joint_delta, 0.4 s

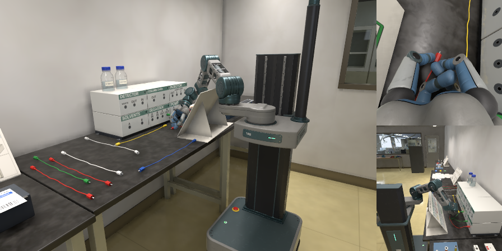R joints 82 43 57 93 -54 42 26, 84 -541 815, 70 -6 -71, -35 -90 -27, 0, tips 0 -26 160, 5 0 151, 0 -12 139, 23 0 98. Torso joints 577. Base. Camera 1209 359 1250, -78 -55 -29, -57 82 -2

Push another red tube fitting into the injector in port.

R504544368571457506590501t500530484i485500489m500507506r500500500 B500500500
